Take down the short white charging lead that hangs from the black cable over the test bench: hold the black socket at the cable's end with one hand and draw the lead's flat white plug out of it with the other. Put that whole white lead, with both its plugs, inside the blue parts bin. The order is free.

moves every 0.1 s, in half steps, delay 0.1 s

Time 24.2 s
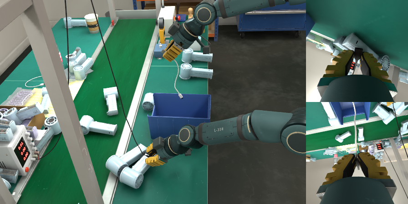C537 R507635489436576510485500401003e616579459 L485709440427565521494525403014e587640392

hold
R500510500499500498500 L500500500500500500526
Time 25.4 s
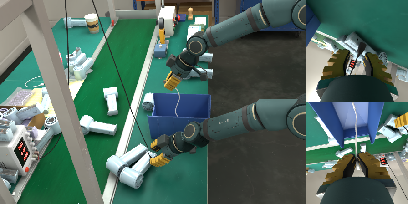C537 R506668489447585508485500401003e606591462 L491705439427565521494525403042e590632396

R498574499500500492500 L550438452496506499507
R498568501498500492500 L539438434492510500500
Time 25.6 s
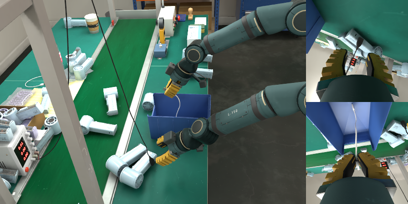C537 R506676489450586507486500401003e603596462 L497698434427565522492523403052e596621399

R498564501498500492500 L529442421489512499507e525418480
R500564500499500490500 L524440412487514500500
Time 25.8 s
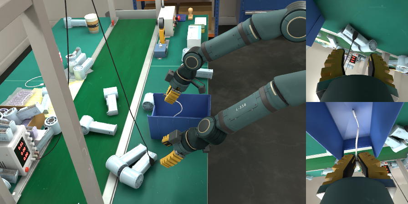C537 R505684489453588506486499401003e601601462 L500691427428565522488520403060e600611400

R500560500500500492500 L522442414487516500507
R498556501500500492500 L521442415487516498500
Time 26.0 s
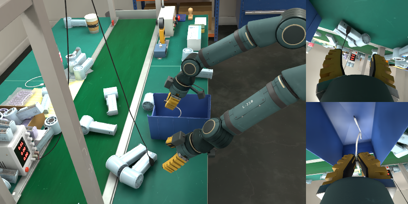C537 R505691489456590506486500401003e598606462 L503684417429566523483516403068e603602397

R498556501500500492500 L520442413487516498507e506426429
R498556501500500492500 L519442411487518500500e510430428
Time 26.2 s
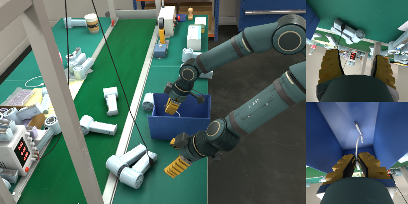C537 R505697489459591506486500401003e596610463 L505678408431568524477511403075e604594391

R498556501498500492500 L522442414487518500507e513434423
R498550501498500492500 L520444419487514500500
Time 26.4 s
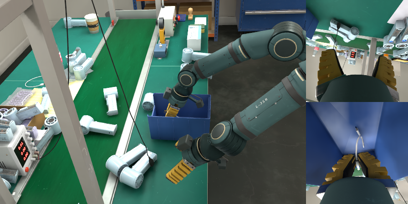C537 R505703489462592506486500401003e594616463 L507672398432569526471507405082e605586384

R498546501500500494500 L517450424489514499500
R500534500501500496500 L511466445492510500500
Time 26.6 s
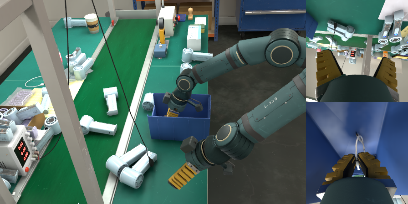C537 R505708489465593505486500401003e593621463 L509666390434570526466503406085e607579376

R500522500 L507480467494506500500
L504490486
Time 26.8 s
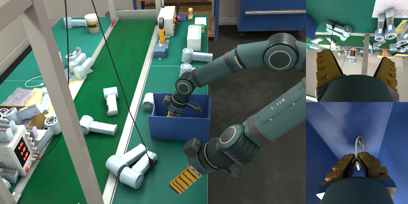C537 R505712489466594505486500401003e592625463 L511662384434571527463500407085e608575369

hold
hold
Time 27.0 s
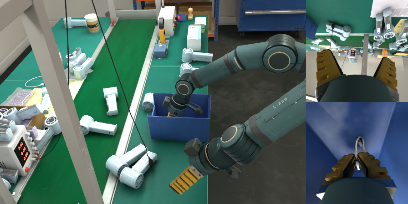C537 R505712489466594505486500401003e591626463 L511661383435571527462500407085e609574367

hold
R500500500
hold
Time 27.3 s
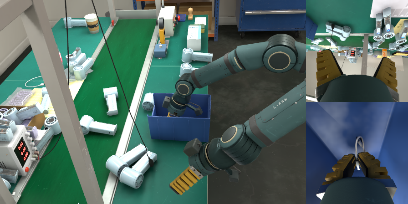C537 R505712489466594505486500401003e591626463 L511661383435571526462500407085e609574367

hold
R500498500499500498500
hold
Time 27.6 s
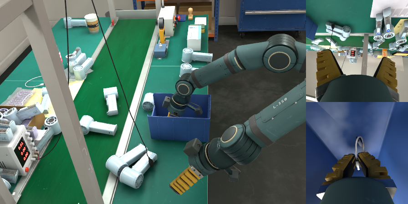C537 R505712489466594505486500401003e591626462 L511661383435571527462500407085e609574367

hold
hold
R500500500500500500518
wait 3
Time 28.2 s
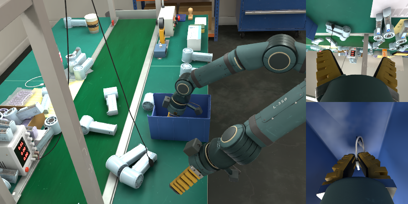C537 R505712489467594505486500401003e591626462 L511661383435571526462500407085e609574367

hold
hold
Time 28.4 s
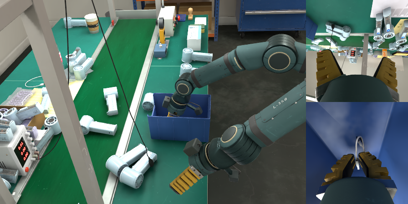C537 R505712489467594505486500401019e591626462 L511661383435571526462500407085e609574367

R500494500501500502500
R500484500501500504500
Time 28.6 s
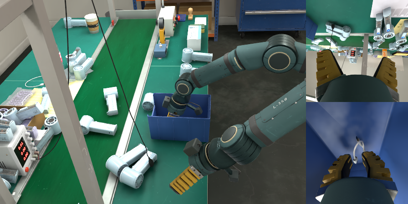C537 R505712489467594505486500401026e591626462 L511661383435571527462500407085e609574367

R500462500500500506500
R502438499501500510500
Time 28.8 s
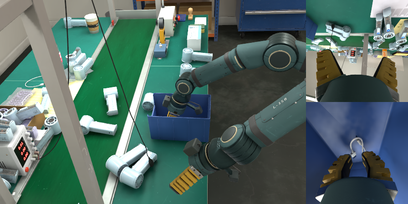C537 R505710489465594505486500401026e592624462 L511662383435571526462500407085e609574367

R504418499501500512500e521426492
R506410498501500512500
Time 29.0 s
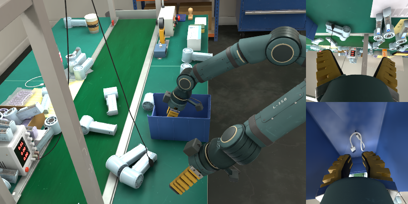C537 R505704489462592505485500401026e594617463 L511662383435571526462500407085e609574367

R512406499502502508507
R527408498500500500500
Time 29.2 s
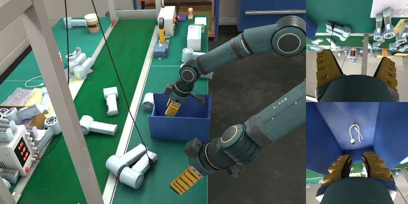C537 R506694489457590506485500401026e596609462 L511662383435571527462500407085e609574367

R543412496497500490523
R560422493496500480500
